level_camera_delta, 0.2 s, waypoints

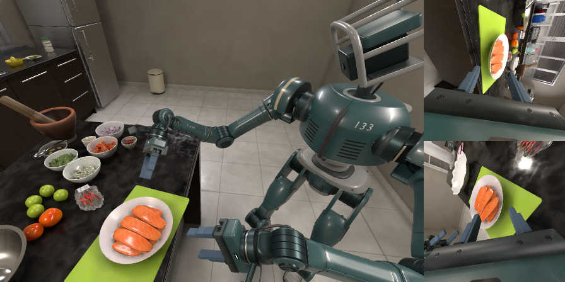R -209 492 452, -21 60 -77, -50 61 62, 60. L -21 488 228, -85 46 25, -38 -87 31, 60. Camera 595, 1 61 79, 100 -2 0

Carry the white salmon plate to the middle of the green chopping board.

done
